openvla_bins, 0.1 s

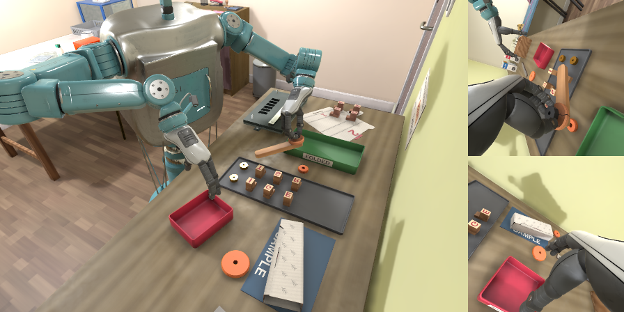R -81 55 679, 3 78 63, 63 47 -62, 96, tips 15 -12 123, 24 105 124, 6 106 125. L 197 -73 879, 28 87 40, 70 -47 54, 17, tips 15 -32 123, 25 -65 125, 6 -64 124. Base. Camera 623, -3 -78 -63

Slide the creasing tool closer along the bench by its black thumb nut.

128 128 128 128 128 128 255 128 128 128 128 128 128 128 128 128 117 129 127 128 133 132 6 128 128 128 128 128 128 128 128 128 128 128 128
